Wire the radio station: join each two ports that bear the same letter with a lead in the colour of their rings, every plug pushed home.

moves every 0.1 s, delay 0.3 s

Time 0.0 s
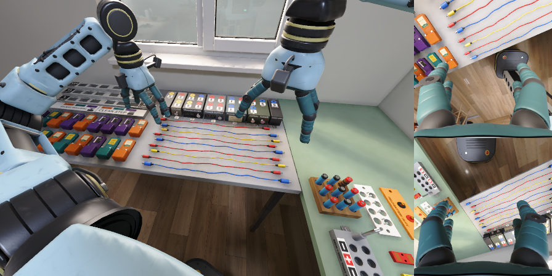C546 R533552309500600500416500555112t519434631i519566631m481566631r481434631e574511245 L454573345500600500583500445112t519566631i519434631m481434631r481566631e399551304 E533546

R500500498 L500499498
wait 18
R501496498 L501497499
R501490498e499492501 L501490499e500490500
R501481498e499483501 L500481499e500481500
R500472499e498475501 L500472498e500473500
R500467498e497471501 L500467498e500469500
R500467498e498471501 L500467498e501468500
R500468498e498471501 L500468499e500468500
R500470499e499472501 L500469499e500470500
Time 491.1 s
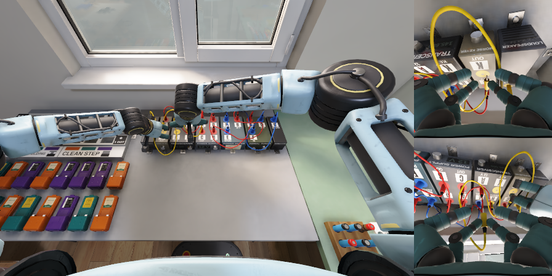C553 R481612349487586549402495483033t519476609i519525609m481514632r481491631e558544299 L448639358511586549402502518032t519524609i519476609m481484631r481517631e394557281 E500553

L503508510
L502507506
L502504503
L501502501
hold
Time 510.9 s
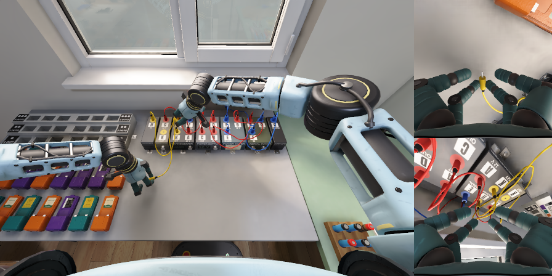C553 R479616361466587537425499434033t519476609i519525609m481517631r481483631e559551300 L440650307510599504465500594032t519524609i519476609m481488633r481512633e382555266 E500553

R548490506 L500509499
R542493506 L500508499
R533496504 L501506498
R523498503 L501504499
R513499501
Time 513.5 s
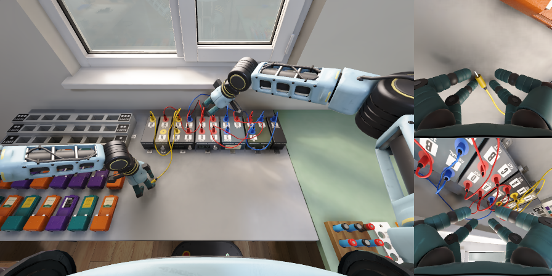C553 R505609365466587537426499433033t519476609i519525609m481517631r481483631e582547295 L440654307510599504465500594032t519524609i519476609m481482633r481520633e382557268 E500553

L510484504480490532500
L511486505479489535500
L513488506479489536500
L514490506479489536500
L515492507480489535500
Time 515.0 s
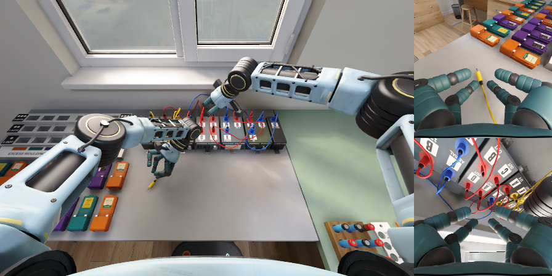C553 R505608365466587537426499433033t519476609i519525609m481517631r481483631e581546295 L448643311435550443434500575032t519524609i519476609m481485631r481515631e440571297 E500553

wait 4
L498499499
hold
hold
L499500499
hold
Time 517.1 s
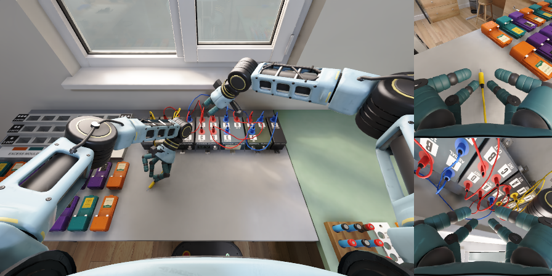C553 R505609365466587537426499433033t519476609i519525609m481517631r481483631e581547295 L446647308451554432419500559032t519524609i519476609m481485631r481515631e434573296 E500553

hold
L500502499
L500501499
Lr500500499
Lm500499499
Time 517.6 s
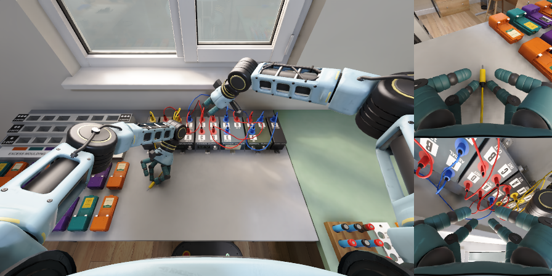C553 R505609365466587537426499433033t519476609i519525609m481517631r481483631e581547295 L445652307458556429414500551032t519524609i519476609m481485631r481515631e434576295 E500553

Lm500498499
Lm500511498r500487498
Lm500512498
Lm500511499
Lr500494499
Lm500507498r499494499
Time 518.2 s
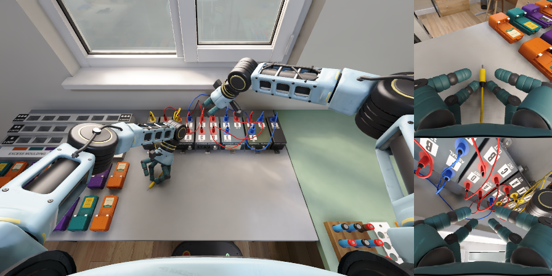C553 R505609365466587537426499433033t519476609i519525609m481517631r481483631e581547295 L445652308458556429414500551032t519524609i519476609m481488630r481512630e434576295 E500553

Lr499495499
Lm500506498r499495499
Lm500507498r499495499
Lr499496499
Lm500508498r498496499
Lr498496499
Lr498497499
Lr498497499
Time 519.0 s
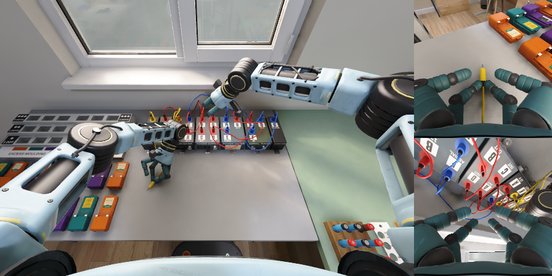C553 R505609365466587537426499433033t519476609i519525609m481517631r481483631e581547295 L445652308458556429414500551032t519524609i519476609m481492631r481510632e434576295 E500553

Lr498497499
Lm500507498r498497499
L498499498m500506498r497497499
L498496498r497498499
L498491498r497497499
L500485499m499507498r497496499
L501482500r497496499
L501482500r496495499e497488504
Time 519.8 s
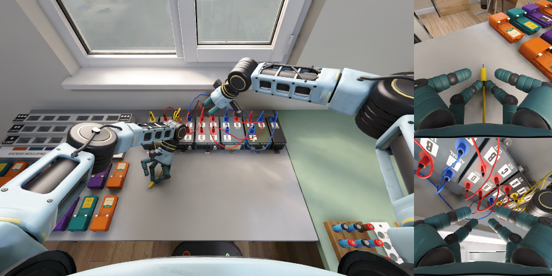C553 R505609365466587537426499433033t519476609i519525609m481517631r481483631e581547295 L445652307458556429414500551032t519524609i519476609m481493632r481511632e433576295 E500553

L501485500r496495498
L501489500m500506499r496494498
L500493500
hold
hold
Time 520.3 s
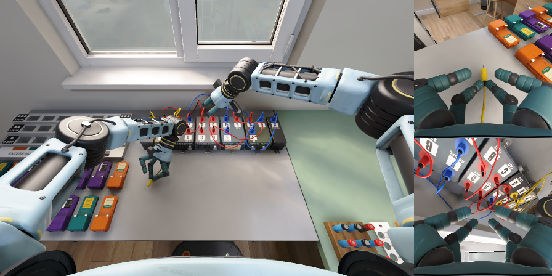C553 R505609365466587537426499433033t519476609i519525609m481517631r481483631e581547295 L446646308457556429414500552032t519524609i519476609m481494632r481513633e431572296 E500553

hold
hold
hold
hold
Lm500489499r500505499
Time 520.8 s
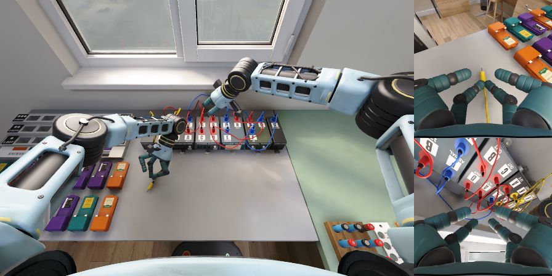C553 R505609365466587537426499433033t519476609i519525609m481517631r481483631e581547295 L446644308458556429414500551032t519524609i519476609m481497632r481510632e430570296 E500553

hold
Lm500489499
hold
hold
hold
hold
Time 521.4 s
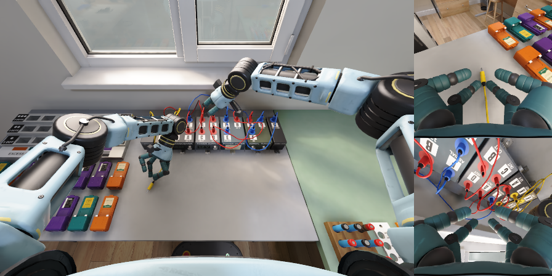C553 R505609365466587537426499433033t519476609i519525609m481517631r481483631e581547295 L446644308458556429414500551032t519524609i519476609m481488631r481514631e430571296 E500553

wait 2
L497501495499498501500
L495502491499495501500
L492508486498490501500
L490513485497487501500
L492517488498488501500
L495518492
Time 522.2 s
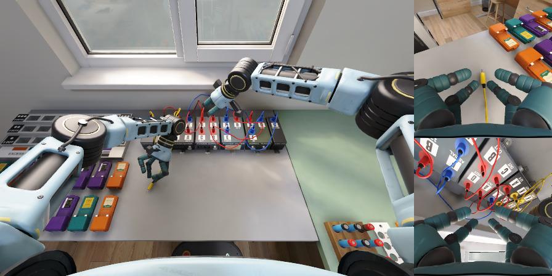C553 R505609365466587537426499433033t519476609i519525609m481517631r481483631e581547295 L445645307459555427413500549032t519524609i519476609m481485631r481515631e429571296 E500553

L498515495
L499510497
L500505498
hold
L500501499500500500500
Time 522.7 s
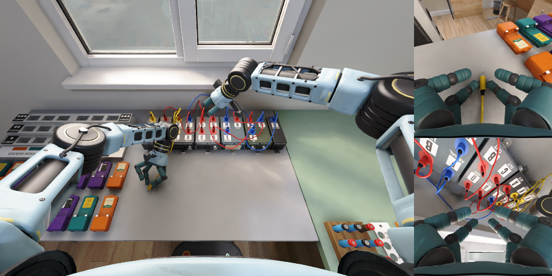C553 R505609365466587537426499433033t519476609i519525609m481517631r481483631e582547295 L443651303468553422408500538032t519524609i519476609m481485631r481515631e428576294 E500553

hold
Lm500499500
Lr500501500
Lm500516495r500484495
Lm500517495r500483495
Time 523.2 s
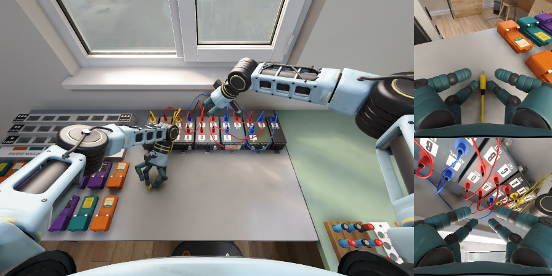C553 R505609365466587537426499433033t519476609i519525609m481517631r481483631e581547295 L443652303468553422407500538032t519524609i519476609m481485631r481515631e428577294 E500553

Lm500515496r500485496
Lm499512497r499488497
Lm499511496r499488496
Lm498511496r499488496
Lm498511496r499488495
Lm498511496r499488495
Lm498511496r499488495
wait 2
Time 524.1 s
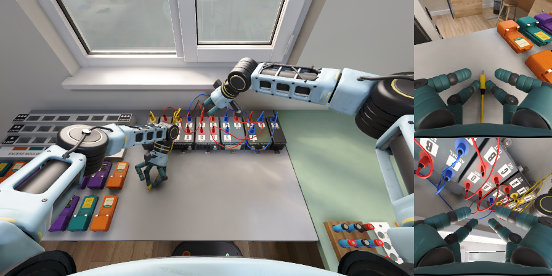C553 R505609365466587537426499433033t519476609i519525609m481517631r481483631e581547295 L443652303468553422407500538032t519524609i519476609m481488632r481511631e428577294 E500553

L499498498
L499495498
L500490498
L500485499
L501482500
L501482500
L500485500
L500489500
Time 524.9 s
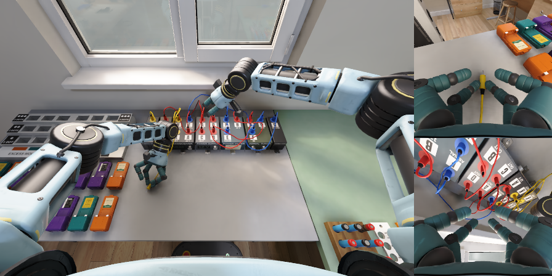C553 R505609365466587537426499433033t519476609i519525609m481517631r481483631e581547295 L443649303468553422408500538032t519524609i519476609m481488632r481511631e427575294 E500553

hold
hold
hold
hold
L501492500
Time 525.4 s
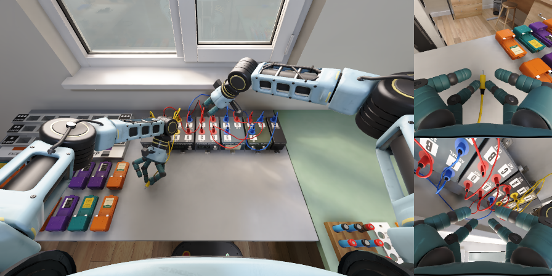C553 R505609365466587537426499433033t519476609i519525609m481517631r481483631e581547295 L443644304468553422408500538032t519524609i519476609m481488632r481511631e424572294 E500553

L502484502501500500500e499489503
L502472508508499498500e486475503
L502462513516498495500e473462501
L502459516525497493500
L501461517531496490500
L501465518535496489500
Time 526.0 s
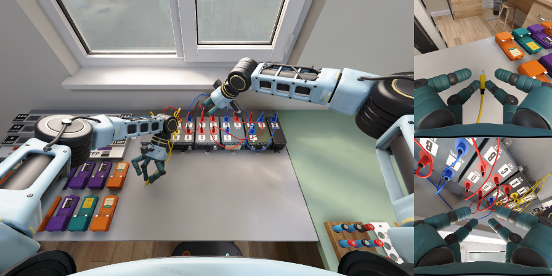C553 R505609365466587537426499433033t519476609i519525609m481517631r481483631e581547295 L443641304468555423407500538032t519524609i519476609m481488632r481511631e422569295 E500553

L501469519537495488500
L502471521538495488500
L502473523538495488500
L502475524538495489500e464482468
L502477526538495489500
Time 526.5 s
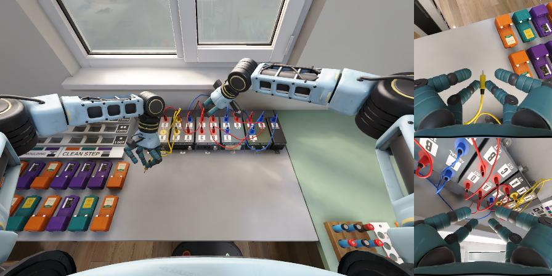C553 R505609365466587537426499433033t519476609i519525609m481517631r481483631e582547295 L444627313480585451406496533032t519524609i519476609m481488632r481511631e404552290 E500553

L503479527538496489500
L503481529538496488500
L503484531538496488500
L503486535537496488500
L504489544532496490500
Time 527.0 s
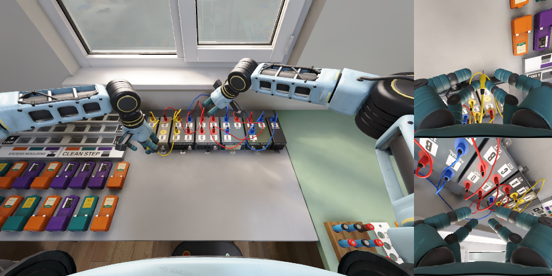C553 R505609365466587537426499433033t519476609i519525609m481517631r481483631e582547295 L445618324496600500403496524032t519524609i519476609m481488632r481511631e389545277 E500553

L505496554525497493500e505504507
Re497497501 L506515557516498496500
L505535553
L504550539
L502555524
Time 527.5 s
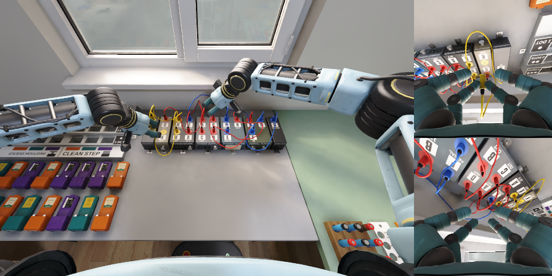C553 R505609365466587537426499433033t519476609i519525609m481517631r481483631e582547296 L447613341509589545402501518032t519524609i519476609m481488632r481511631e383547270 E500553

L501546511501500500500
L500532503
L500519500
L500511499
hold
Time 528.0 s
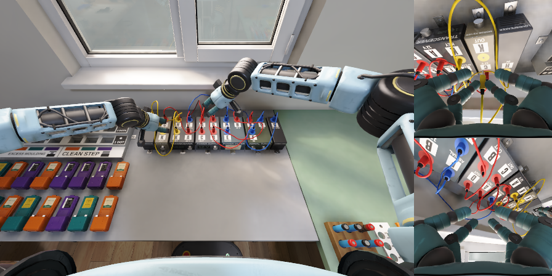C553 R505609364466587537426499433033t519476609i519525609m481517631r481483631e581545295 L448629356510585551402502517032t519524609i519476609m481488632r481511631e391553279 E500553

hold
L500501499
hold
hold
L501500499
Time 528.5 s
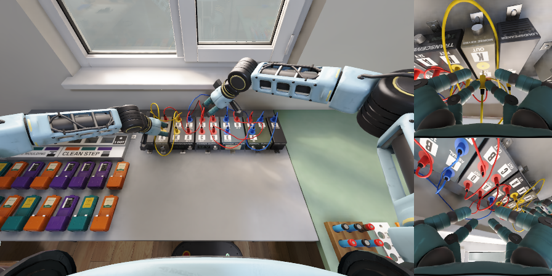C553 R505609365466587537426499433033t519476609i519525609m481517631r481483631e581545295 L448634357510585552402501517032t519524609i519476609m481488632r481511631e392555280 E500553

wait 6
L501499499
hold
hold
L501502499
L501504498
L501507498
L500507498
L500506498
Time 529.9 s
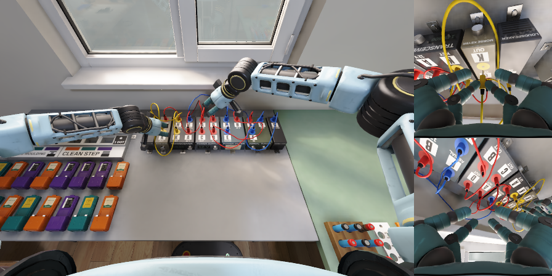C553 R505609365466587537426499433033t519476609i519525609m481517631r481483631e581545295 L448634357510585552402501517032t519524609i519476609m481488632r481511631e392555280 E500553

L499504497
L499503498
L499501500
L500501502
L502501502
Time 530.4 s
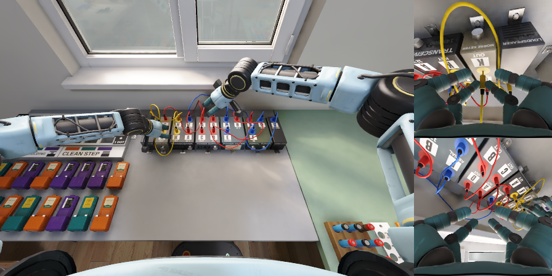C553 R505609365466587537426499433033t519476609i519525609m481517631r481483631e581545295 L448637357510585552402501517032t519524609i519476609m481488632r481511631e392557280 E500553

L503501500
L503501498
hold
L500501498
hold
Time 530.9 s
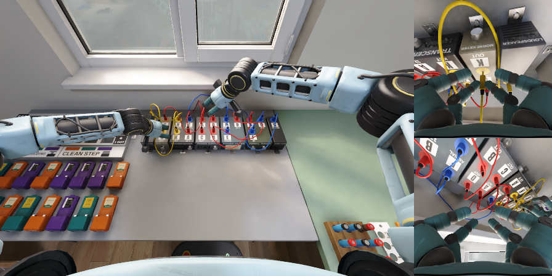C553 R505609365466587537426499433033t519476609i519525609m481517631r481483631e581545295 L448638357510585552402501517032t519524609i519476609m481488632r481511631e393557281 E500553

hold
hold
L500500499
L499499498
hold
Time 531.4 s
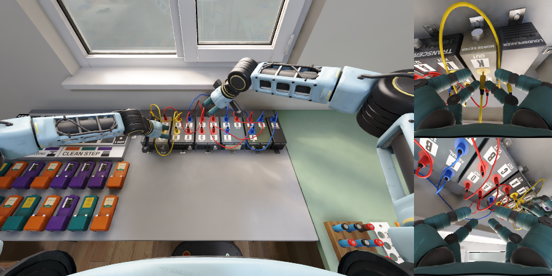C553 R505609365466587537426499433033t519476609i519525609m481517631r481483631e581546295 L448638357510585552402501517032t519524609i519476609m481488632r481510631e393557281 E500553

L499500498
hold
L499501499
L500501500
L500501501
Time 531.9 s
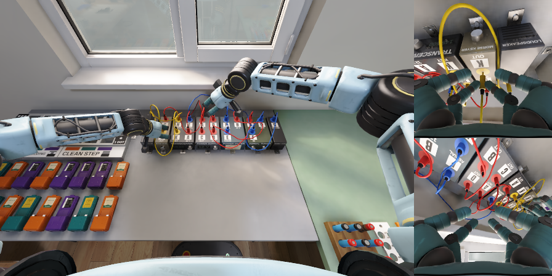C553 R505609365466587537426499433033t519476609i519525609m481517631r481483631e581545295 L448638357510585552402501517032t519524609i519476609m481488632r481511631e392557280 E500553

L501501500
hold
hold
hold
hold
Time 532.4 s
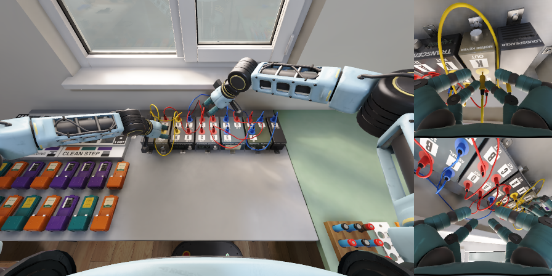C553 R505609365466587537426499433033t519476609i519525609m481517631r481483631e581545295 L448638357510585552402501518032t519524609i519476609m481488632r481510631e392557280 E500553

L501500499
L501499499
L501499500
hold
L501500499
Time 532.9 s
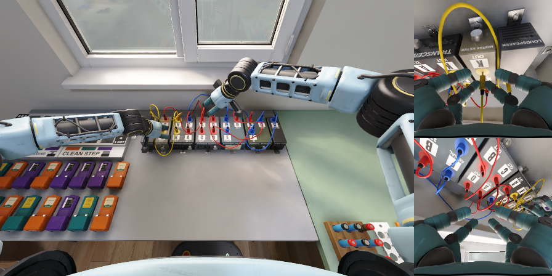C553 R505609365466587537426499433033t519476609i519525609m481517631r481483631e581546295 L448638357510585552402501517032t519524609i519476609m481488632r481511631e392557280 E500553

L501500497
hold
L500500499
hold
L499500501
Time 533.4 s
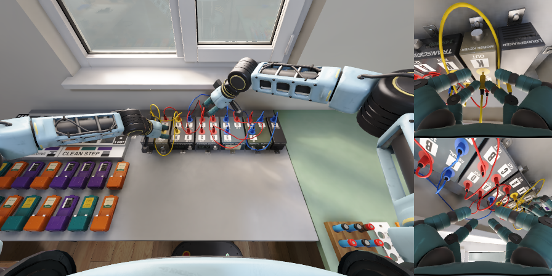C553 R505609365466587537426499433033t519476609i519525609m481517631r481483631e581545295 L448638357510585552402501517032t519524609i519476609m481488632r481511631e393557280 E500553

L501500500
hold
hold
hold
L500501499
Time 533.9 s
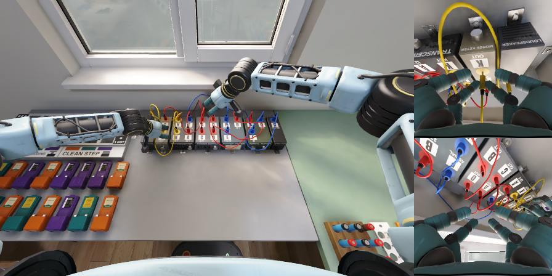C553 R505609365466587537426499433033t519476609i519525609m481517631r481483631e581545295 L448638357510585552402501517032t519524609i519476609m481488632r481511631e392557280 E500553

hold
hold
L500501499
hold
hold
L499501500500507500500
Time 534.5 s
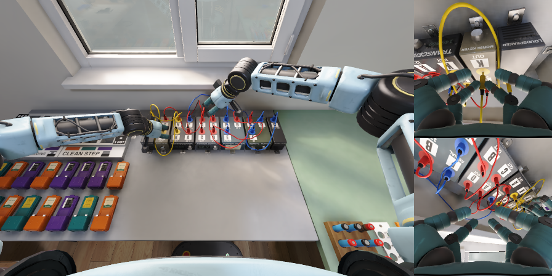C553 R505609365466587537426499433033t519476609i519525609m481517631r481483631e581545295 L448638357510585552402501517032t519524609i519476609m481488632r481510631e392557280 E500553

L497501500499514500500
L495501500499520500500
L495501501500522500500
L495501501500523500500
L495501502500521500500
L498501501500510500500
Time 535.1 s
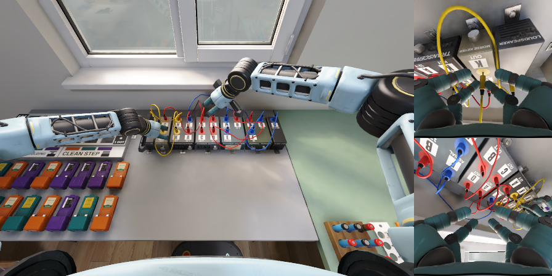C553 R505609365466587537426499433033t519476609i519525609m481517631r481483631e581546295 L447638357516585550404501528032t519524609i519476609m481488632r481510631e391556279 E500553

L501501499500496500500e503497503
L504501498500485500500e505499505
L506501497500479500500e506501506
L507501497500477500500e508504508
L506501498500478501500
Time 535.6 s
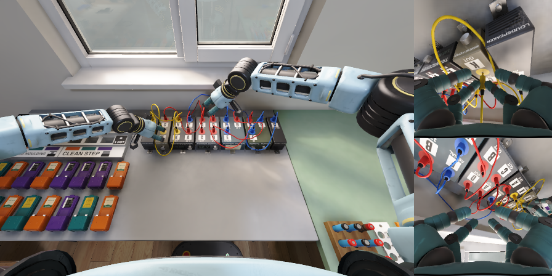C553 R505609365466587537426499433033t519476609i519525609m481517631r481483631e581546295 L446638357526585546412502547032t519524609i519476609m481488632r481510631e390555278 E500553

L504501499500484500500
L503501499500490500500
L501501499
hold
hold
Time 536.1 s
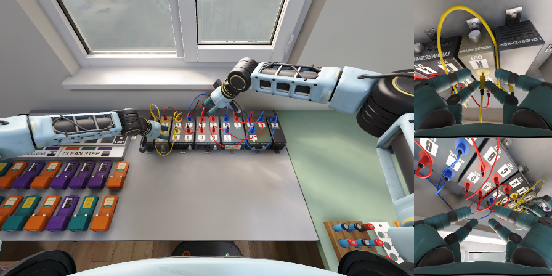C553 R505609365466587537426499433033t519476609i519525609m481517631r481483631e581545295 L448638357513585551402502521032t519524609i519476609m481488632r481510631e392556281 E500553

hold
L498501500499508501500
L497501500499516501500
L495501501499522500500
L494502501500524500500
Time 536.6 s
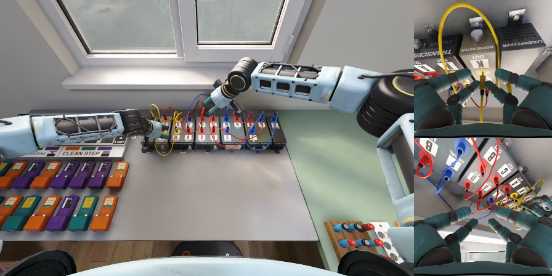C553 R505609365466587537426499433033t519476609i519525609m481517631r481483631e581545295 L448638357511585552402502517032t519524609i519476609m481488632r481510631e393556281 E500553

L494502502500525500500
L495502502500523500500
L498501501500510500500
L501501500500495500500e503497503
L504502498500483500500e505498505
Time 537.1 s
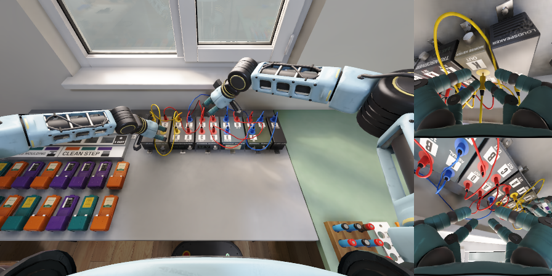C553 R505609365466587537426499433033t519476609i519525609m481517631r481483631e581545296 L447638357523585547410501543032t519524609i519476609m481488632r481510631e391555279 E500553

L506502497500477500500e507500507
L507502497500475500500
L507502498500476500500
L506501499500479500500
L504501499500484501500
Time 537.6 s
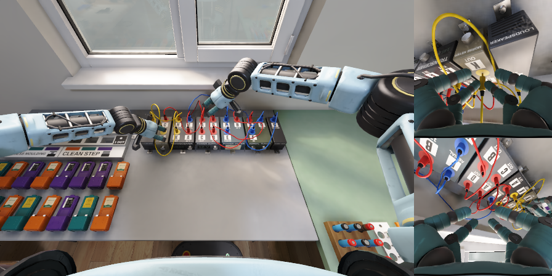C553 R505609365466587537426499433033t519476609i519525609m481517631r481483631e581546296 L446638357522585548408502539032t519524609i519476609m481488632r481510631e391554280 E500553

hold
L501501499500495500500
hold
hold
hold
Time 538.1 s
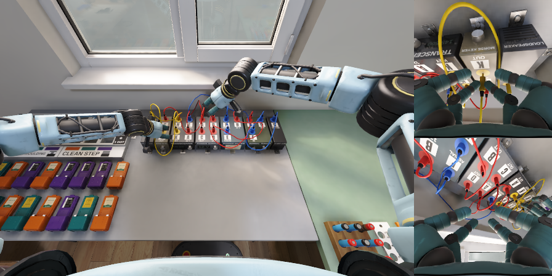C553 R505609365466587537426499433033t519476609i519525609m481517631r481483631e581545295 L448638357509585552401501514032t519524609i519476609m481488632r481510631e394556282 E500553

L501500499
hold
hold
Lm500496500r500505500
Lm500493500r500509500
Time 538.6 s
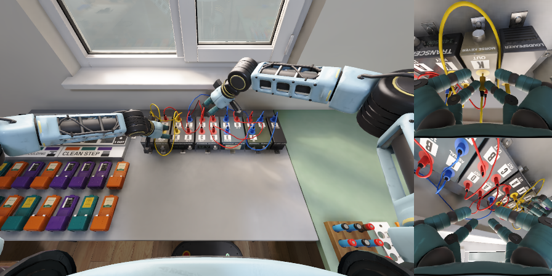C553 R505609365466587537426499433033t519476609i519525609m481517631r481483631e581545295 L448638357508585552401502512032t519524609i519476609m481488632r481510631e394556282 E500553

Lm500491499r500512499
Lm500495500r500507500
Lm500501500r500501500
L501498499r500496501
hold
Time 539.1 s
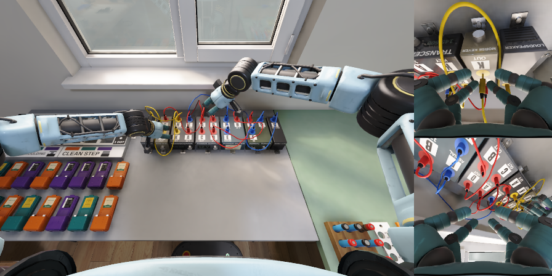C553 R505609365466587537426499433033t519476609i519525609m481517631r481483631e581545295 L448639357508585552401502512032t519524609i519476609m481483632r481516631e394556282 E500553

hold
Lm500501500r500498500
hold
hold
L499498497499500501500
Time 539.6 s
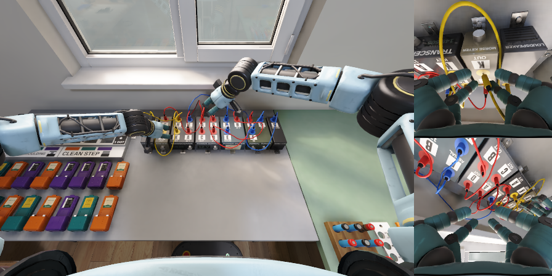C553 R505609365466587537426499433033t519476609i519525609m481517631r481483631e581545295 L448638357508585552401502512032t519524609i519476609m481484632r481516631e394556282 E500553

L498496496497500501500
L497494494496500501500
L497494494495500501500
L498494494495500501500
L498495495496500501500
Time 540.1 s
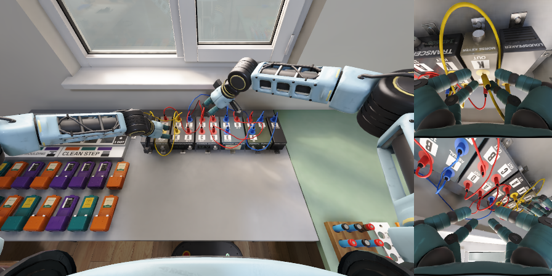C553 R505609365466587537426499433033t519476609i519525609m481517631r481483631e581545295 L448638356508586551401501512032t519524609i519476609m481484632r481516631e394555282 E500553

hold
hold
hold
hold
L499497497498500501500
